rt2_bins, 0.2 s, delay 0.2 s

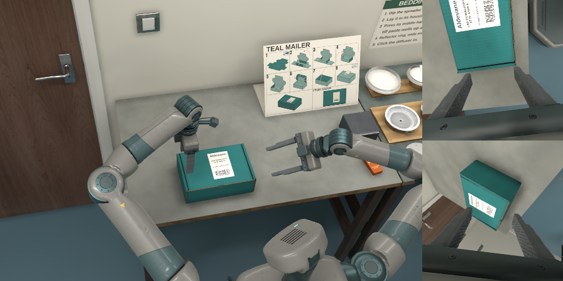R 553 -120 178, 32 67 -67, -90 -1 -44, 80. L 611 176 190, 1 0 -100, -100 -1 -1, 83. Base. Camera -414 402 1623, 60 -18 -78, -23 -97 5

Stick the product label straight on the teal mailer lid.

0 128 128 128 128 128 128 96 128 128 128 128 128 128 89 128 128 128
